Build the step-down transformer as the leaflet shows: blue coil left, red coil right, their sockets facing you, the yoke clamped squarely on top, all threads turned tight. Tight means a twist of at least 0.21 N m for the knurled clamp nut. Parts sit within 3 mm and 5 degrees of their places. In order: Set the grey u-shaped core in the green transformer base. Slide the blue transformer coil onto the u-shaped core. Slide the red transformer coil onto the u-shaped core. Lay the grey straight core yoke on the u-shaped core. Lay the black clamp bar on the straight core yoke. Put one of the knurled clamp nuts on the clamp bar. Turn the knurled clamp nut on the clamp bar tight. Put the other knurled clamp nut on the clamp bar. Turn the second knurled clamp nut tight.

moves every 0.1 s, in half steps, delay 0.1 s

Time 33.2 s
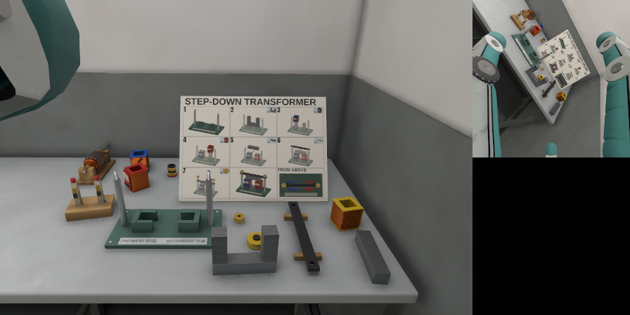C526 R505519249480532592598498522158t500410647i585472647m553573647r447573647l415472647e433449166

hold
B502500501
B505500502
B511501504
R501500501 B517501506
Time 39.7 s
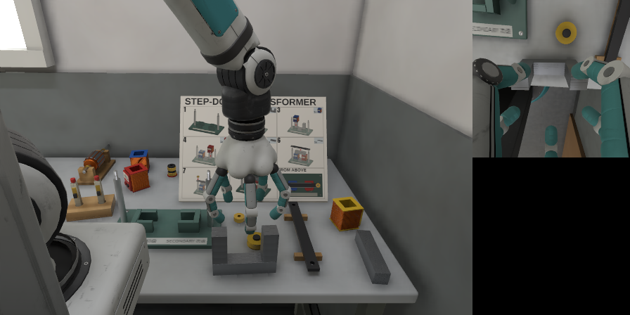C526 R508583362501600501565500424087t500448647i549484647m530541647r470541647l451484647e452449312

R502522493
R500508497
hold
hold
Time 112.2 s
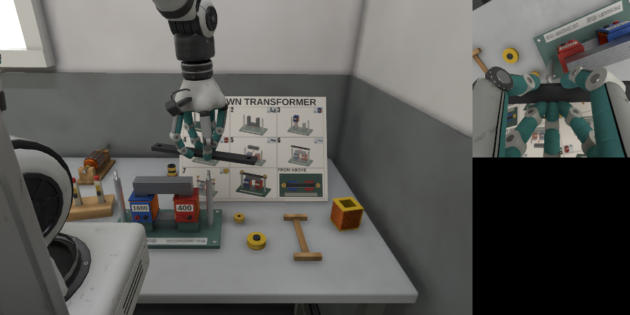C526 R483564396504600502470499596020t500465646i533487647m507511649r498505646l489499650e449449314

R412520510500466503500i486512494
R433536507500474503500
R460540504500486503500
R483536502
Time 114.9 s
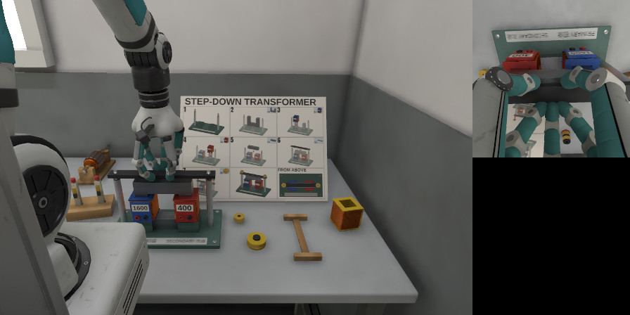C526 R462579399501600502443499582020t500465646i533487647m507511649r498505646l489499650e448450322

hold
Rt500508497i489507496m491487491r506490493l518503490
R501502499t500503499i496503499m497495497r502497498l506501497
Rt500499500i501500500m501500500r499500500l500500499
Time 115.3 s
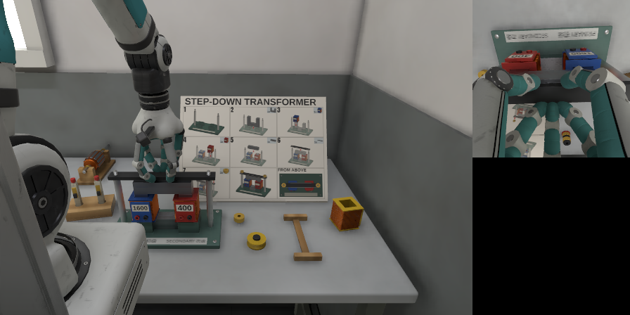C526 R462580399501600502443499582020t500465646i533487647m507511649r498506646l489499650e448450322

Rr499500500l499499499
Rt500499500m500500499r499501500l499499499
Ri501501500m500500499l499499499
R501500499t500498500i502501500m500501499r498502500l498499499
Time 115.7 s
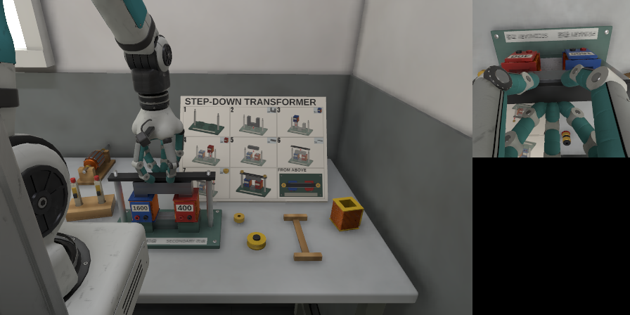C526 R462580399501600502443499582024t500462647i535485647m508513649r497507646l487499650e448450322

hold
R501496499
R501482499
R501468499t500501500
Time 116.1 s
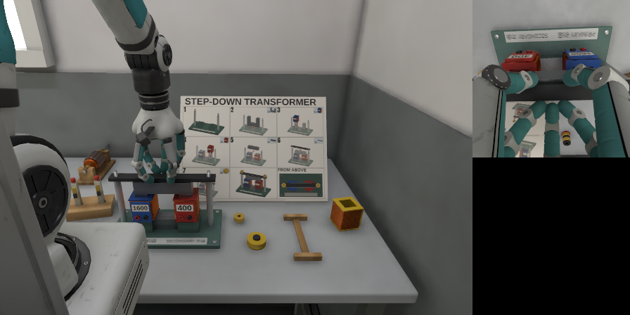C526 R462580399501600502443499582027t500461647i536486647m509515649r496508646l485498649e448450322

R500462497t500502500i499501500m501500499r498503500l500499499
R501462499m503502498r495505500l499497498
R501476499t500503500i498502499m504504498r493508500l496496498
Rt500503500i498502500m505506499r492509501l493496499
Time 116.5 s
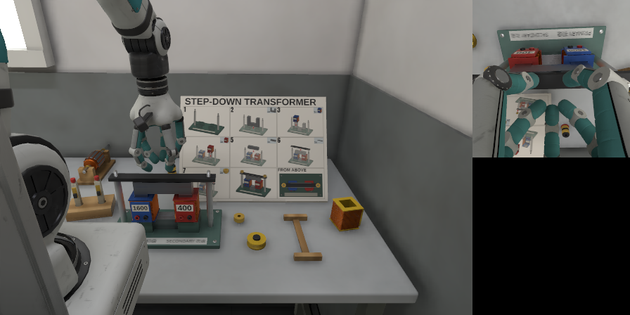C526 R462573398501600502443499582028t500462647i536487647m510515648r494510646l485497648e447449317

Rt500503500i497502500m506508500r492510501l491496500
Rt500503500i497502500r494508501l490497500
R504496499t500501500i498501500m504505500r495507500l492497500
R511488498503496500500t500501500
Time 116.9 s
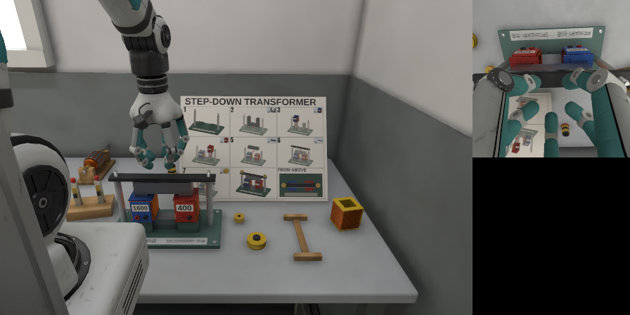C526 R462572399501600502443499582042t500466647i533489647m516523647r485521647l475492647e447449316

R524480497507492499500t500501500i498501500
R545478496514486495500t500502500i498501500
R567480499523478490500t500503500i497501500
R584486497529470481500i497501500
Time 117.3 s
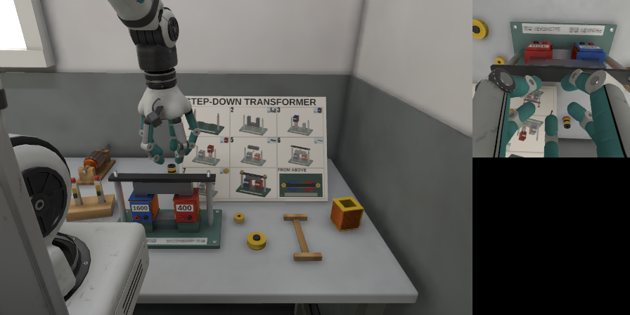C526 R467569399502600508438495578046t500467647i531490647m517525647r483524646l472491647e447449312

R594492496531462474500
R599504499525458469500
R602516502516456464500
R600534506501450466500
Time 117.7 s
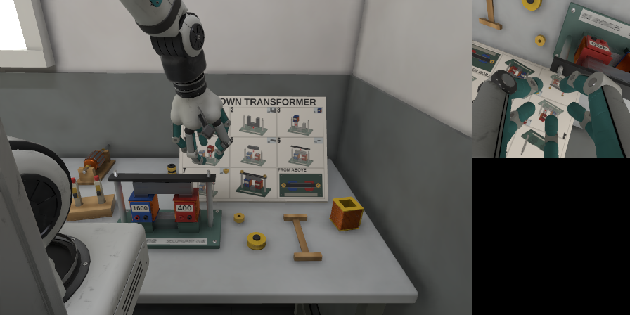C526 R490568399515593532416495554044t500470647i529491647m518525647r482524646l472491647e445449305

R597550511490448471500
R579570515477450483500
R555584515466454496500
R528592515462456505500
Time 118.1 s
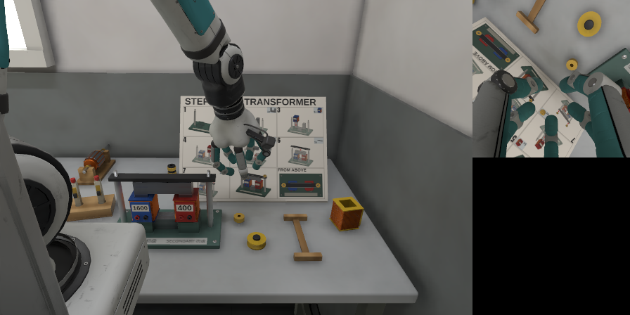C526 R508580402517594529402512518044t500470647i528491647m518525647r482524646l472491647e454450319

R505594514460460512500
R488586511467468514500
R481574506474476513500
R481554503484486509500
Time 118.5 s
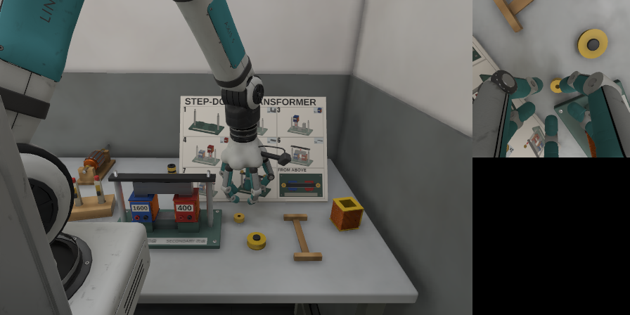C526 R508600404503600505401504488044t500470647i528491647m518525647r482524646l472491647e469460342

R484536504494492505500
R490518501499496501500
hold
hold
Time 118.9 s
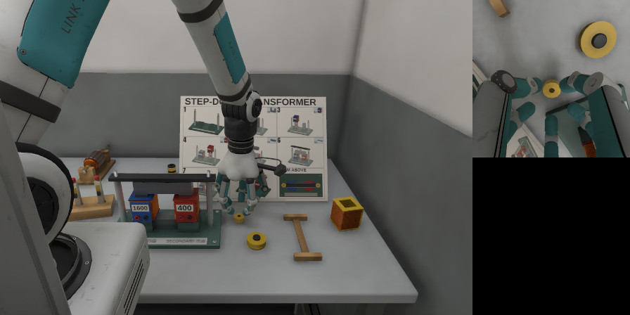C526 R505607405500600499402500482044t500470647i528491647m518525647r482524646l472491647e472465350

hold
R500498497
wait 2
R499496496
hold
R499498499
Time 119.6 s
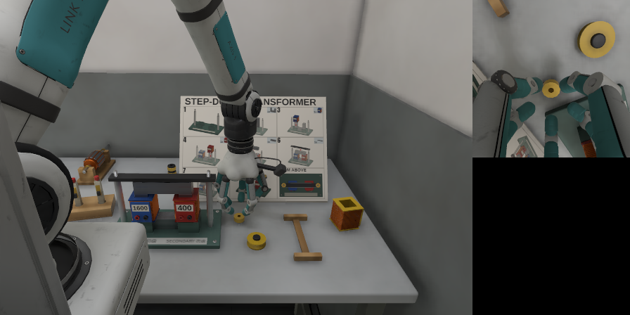C526 R505607404500600499402500482044t500470647i528491647m518525647r482524646l472491647e472465349

hold
R500502500
R500512497
R500522497
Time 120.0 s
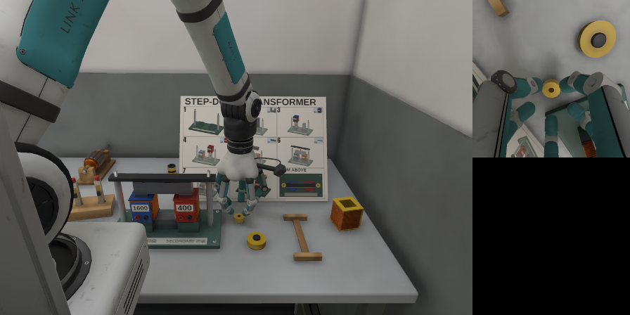C526 R505607405500600499402500482044t500470647i528491647m518525647r482524646l472491647e472465350

R499532499
R500534500
R499530499
R500520497
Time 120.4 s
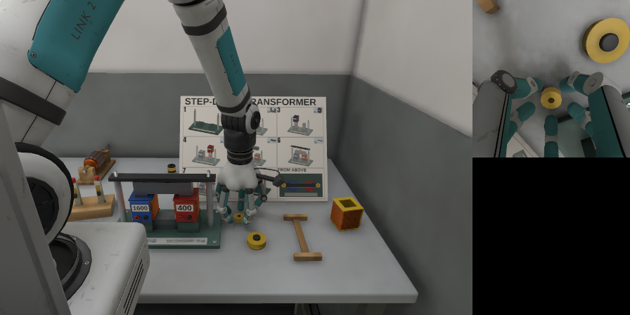C526 R505614405500600499402500482044t500470647i528491647m518525647r482524646l472491647e474469353

R500510497
hold
hold
Rt500502500i498500500m499498500r501499500l502500500
Rt500505500i495501500m497496500r503496500l505501500
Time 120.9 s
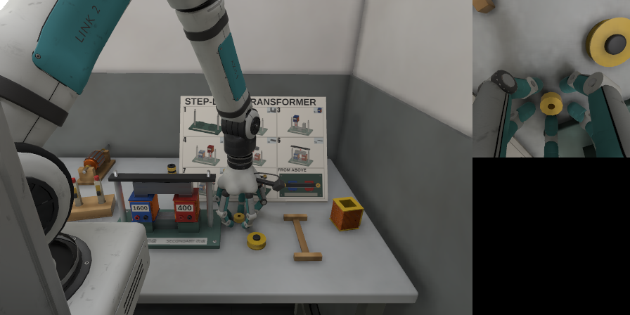C526 R505616405500600500402500482044t500470647i528491647m518525647r482524646l472491647e475470355

Rt500506500m497495500r505493500
Rt500505500i495502500m497496500r503496500l505502500
Rt500505500i495502500m497496500r503496500l505502500
Rt500505500i495502500m497496500r502497500l505502500
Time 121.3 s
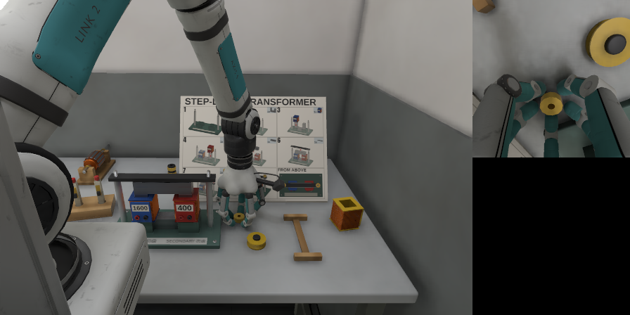C526 R505616404500600500402500482032t500476647i523492647m514520647r486519647l477492647e475470355

Rt500507497i490503495m494491495r507491495l510503495
Rt500516491i478507487m487481487r514481487l521507487
Rt500510495i487504493m491488493r509488493l513504493
Rt500510495i486505493m491488493r509487493l514504493
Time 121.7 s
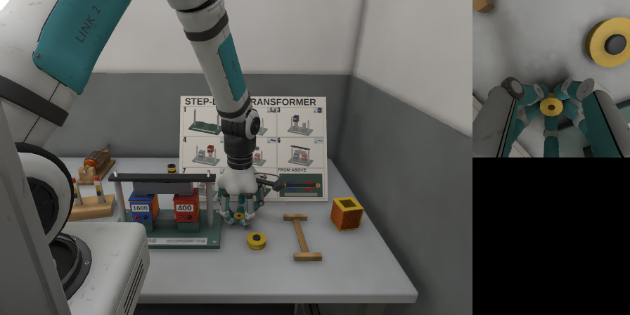C526 R505617404500600499402500482022t500481645i518494645m512515645r489515645l482494645e475470355

Rt500512494i484506491m489486491r511485490l517505491
R499490499
R499478499t500511494i485505491m489488491r510486490l515505491
R500464497t500510495i486505492m490489492r510487491l514504492
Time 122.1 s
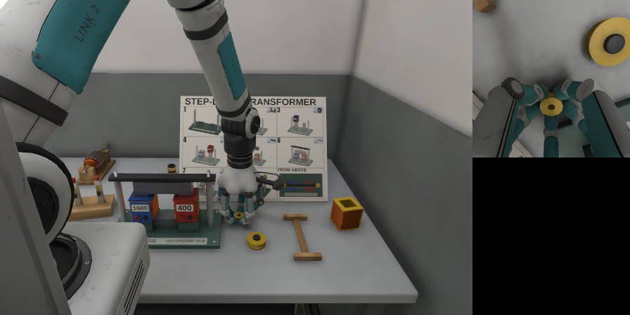C526 R505616404500600499402500482022t500481646i518494645m512515646r489515646l482494645e475470354

R501456499i487504493r509488492l513504493
R500456500t500509495m491490493
R499464499l512504493
R499480499i488504494r509489493
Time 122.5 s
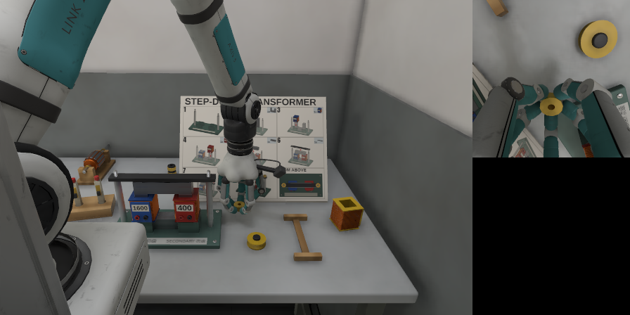C526 R505607405500600500402500482022t500481646i518494645m512515646r489515646l482494645e472466350

Rt500509496l512503494
R501498499
Ri487504493l513504493
R500494497i488504494m492491494l512504494
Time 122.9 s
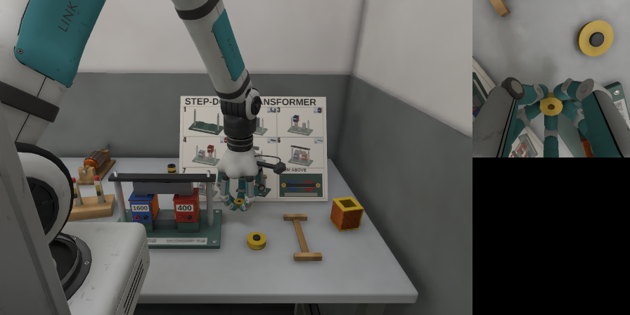C526 R505605405500600499402500482022t500480646i518494646m512515646r489515646l482494646e471465349

R499480499501496501500i489503494m492492494r508490493l511503494
R499464499501490501500t500508496i490503495m493492495r508491494l510503495
R497442497500482500500t500507496m493493495r507491494
R495422494500472500500i491503495l509503495
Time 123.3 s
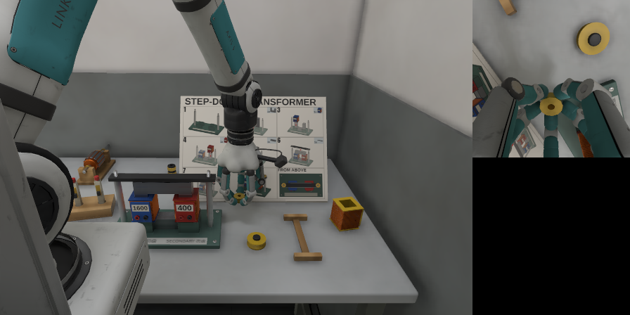C526 R505602405499600500402499479023t500480646i518494646m512515646r489515646l482494646e470463346

R486402491500460500500r507492494
R478392488500448500500t500508496i490503495r508491494l510503495
R463392480500444500500t500509496i489503494m492491494r509490493l512503494
R449406474500444500500t500510495i487504493m491490493r510489492l513504493
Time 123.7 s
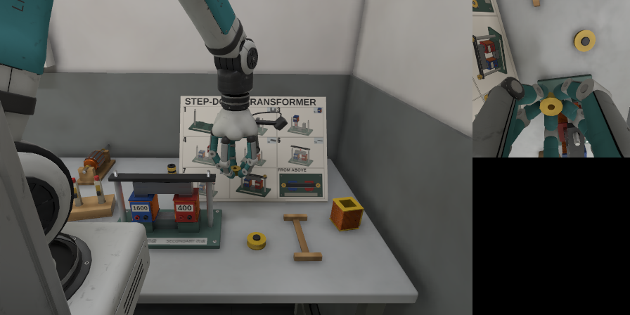C526 R501579403500600500416500446023t500480646i518494646m511516646r488515646l482494646e462455334

R439446469500454500500
R439490469499466501500
R458520478499480501500i488503494r509489493l512503494
R481530491500490503500
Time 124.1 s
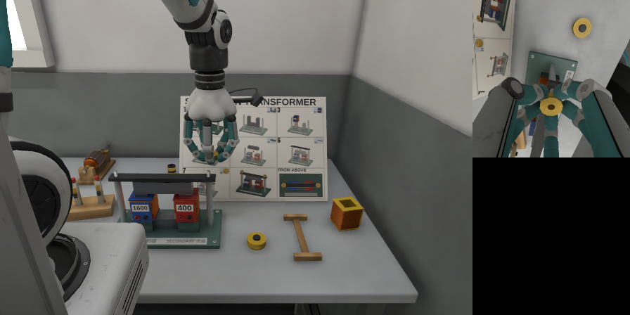C526 R490570397500600501435501424023t500481646i518494646m511516646r489515646l482494646e453450321

R494520497
Rt500509496m492491494
hold
hold
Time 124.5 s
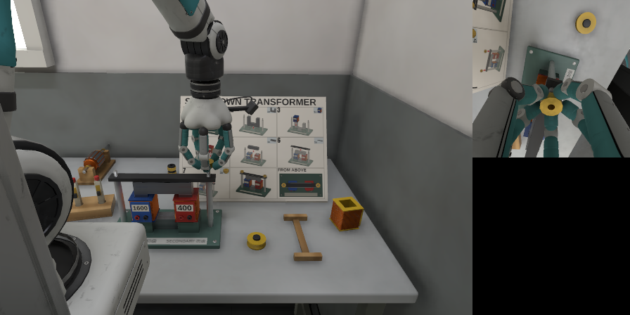C526 R487574396499600500438500421023t500481646i518494646m511516646r489515646l482494646e453450322

R503506497499500499500i489503494r508490493l511503494
R503512497t500508496i490503495m493492495r508491494l510503495
R501516499i491503495m493493495l510502495
R500514500t500507496l509502495
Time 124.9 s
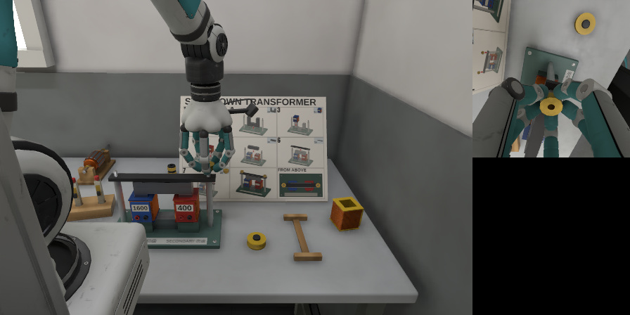C526 R488575396500600500438500421023t500481646i518494646m512516646r489515646l482494646e453451323

R500508497i491502496r507492495l509502496
R500502497501500499500m493493496
Rt500508496i490503495m493492495r508491494l510503495
Rt500509495i489504494m492491494r509490493l512503494
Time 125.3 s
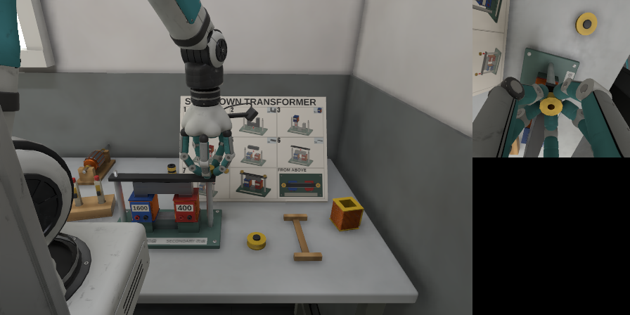C526 R488577396500600500438500421023t500480646i518493646m512516646r489515646l482493646e454451324

hold
R500502500
R500504500500508500500i488503494r509489493
R501504499501544501500t500510495i487503493m491490493r509488492l513504493
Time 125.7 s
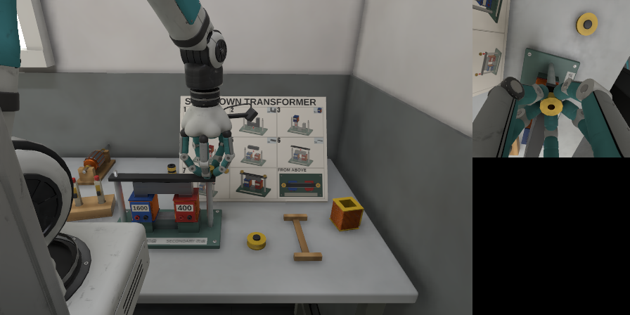C526 R488578396500600500438500421023t500481646i518494646m512516646r489515646l482494646e454451324

R501500499501582501500i487504493r509488492
R501500499501600501500m490490493l514503493
R501500499500604500500
R501500499500604500500
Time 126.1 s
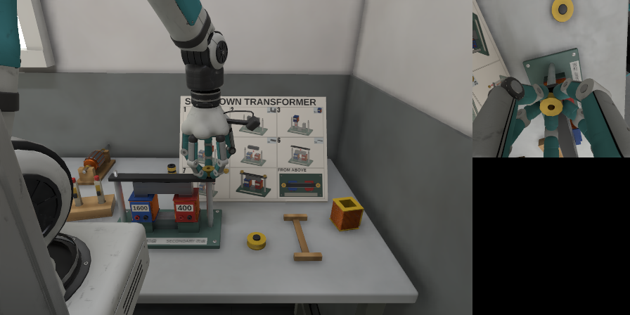C526 R488578396500600501404500471022t500481645i518493645m512515646r489515646l482494646e454451324

R501500499500604500500
R501500499500604500500
R500500500500604500500
R501500499501604501500
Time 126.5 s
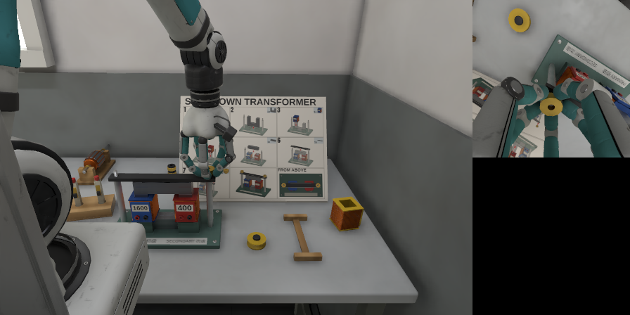C526 R488578396501600500412500548022t500481645i518493645m512515646r489515646l482494646e454451324

R501500499501604501500
R501500499500604500500
R501500499500604500500
R501500499500604500500
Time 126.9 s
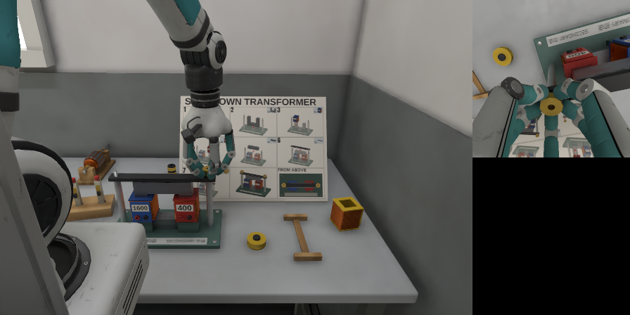C526 R488578396501600500472500596022t500481646i518494645m512515646r489515646l482494646e454451324

R501500499500604500500
R501500499500604500500
R501500499500604500500
R501500499500604500500
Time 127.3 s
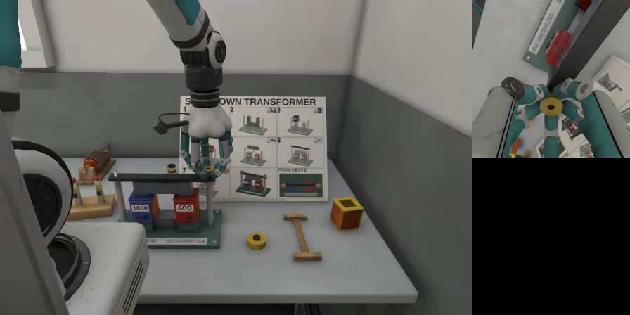C526 R488578396501600499548500588022t500481646i518493645m512515646r489515646l482494646e454451325

R501500499500604500500
R501500499501604501500
R501500499503602500500i488504494m490491493l513502493
R501500499501602499500
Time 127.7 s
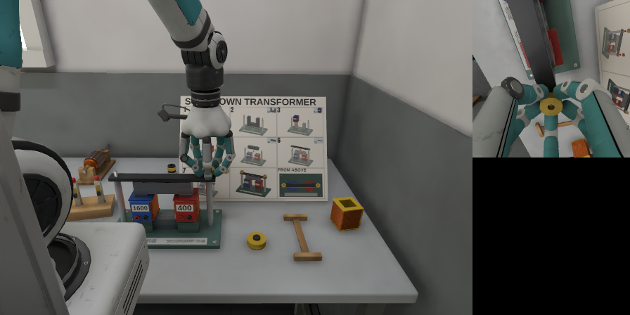C526 R488578396500600499596500528022t500481646i518493645m512515646r489515646l482494646e454451325

R501500499500604500500
R501500499500604500500
R501500499500604500500
R501500499500604500500
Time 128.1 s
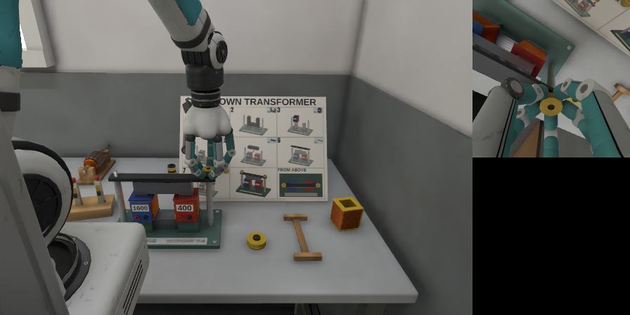C526 R488578396500600499588500453022t500481646i518494646m511515646r489515646l482493646e454451325

R501500499500604500500
R501500499500604500500
R501500499500604500500
R501500499500604500500
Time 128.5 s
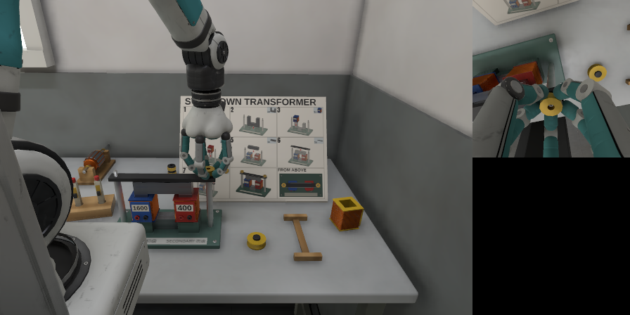C526 R488578396499600499529499404022t500481646i518494645m511515646r488515646l482493646e455451325

R501500499501596499500
R501500499501560499500
R501500499500522500500
hold
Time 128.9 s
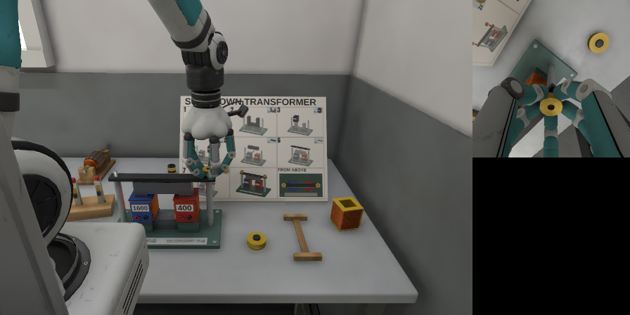C526 R488578396500600500473500404022t500481646i518494646m511516646r488515646l482493646e454451325

hold
R501500499500498500500t500507497i491503496m493493496r507491495l510502495
R501498499t500502499i497501499m498498499r503497499l504501499
R501498499500498500500t500499500i501500500m500501500r500501500l499500500
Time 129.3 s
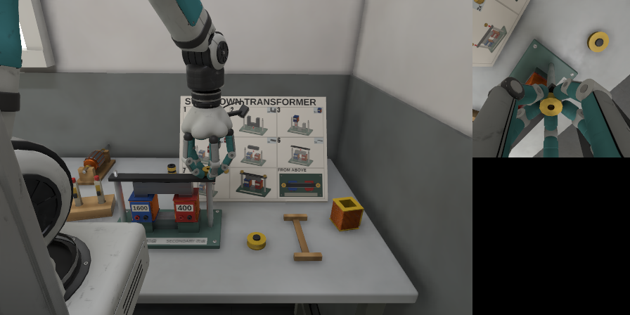C526 R488578396499600500473500404023t500481646i518494646m511516646r488515646l482493646e454451325

R501498499500496500500
R500496500500496500500m500500499r500500499
R500496500500488500500t500499499i501499499m501500499r500500499l500500499
R500496497500452500500t500497499i502499499m502502499r499502499l498499499
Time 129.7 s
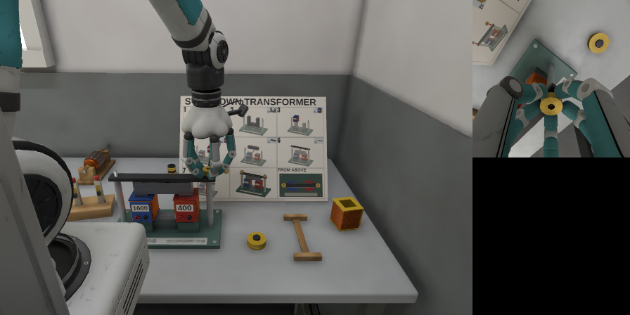C526 R488578396499600500476499403026t500479646i520494646m512517646r487517646l480493646e454451325

R500498497500416500500t500498500i502499500
R501498499500400500500l498499500
R501500499501396501500i502499501m501501501l498500501
R500500497501396501500t500499501m501501501r499501501l498500501
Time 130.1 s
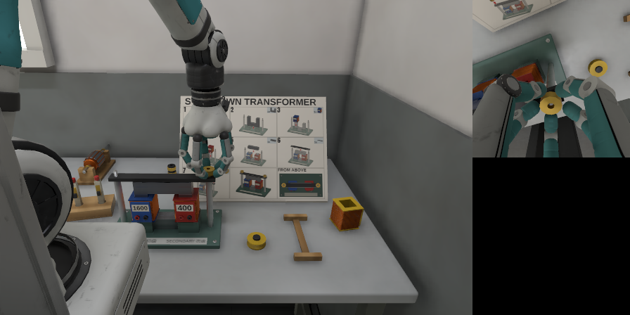C526 R488578396500600499537500407030t500477646i521493646m514519645r486518645l478492645e454451325

R500500497500396500500t500498501i502500501r499502501
R500498500500396500500
R500498500500396500500
R501498499500396500500i501500500l499500500
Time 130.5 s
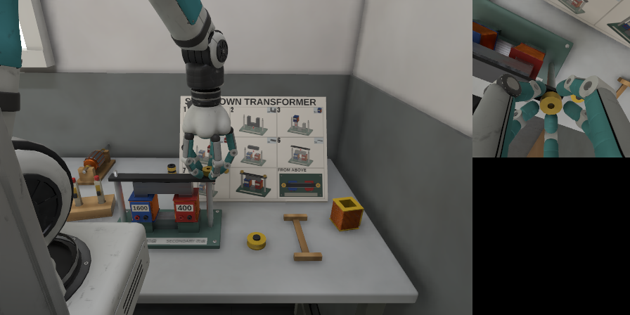C526 R488578396500600499592500461033t500475647i523492647m515520646r485520646l477492646e454451325

R500498497500396500500m500501501
R500498497500396500500
R501500499500396500500
R501500499500396500500
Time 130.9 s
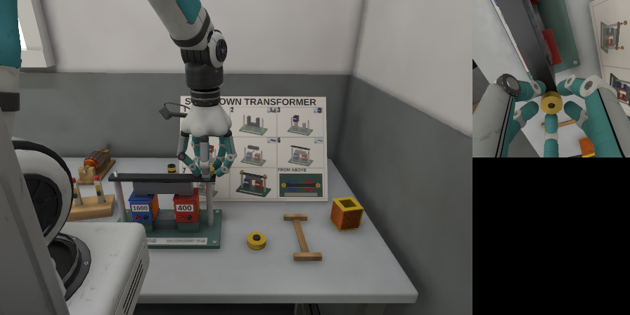C526 R488578396500600499592500538034t500475647i524492647m515521647r485520646l476492646e454451324

R500498500500396500500
R500498500500396500500
R501498499500396500500
R500500497500396500500
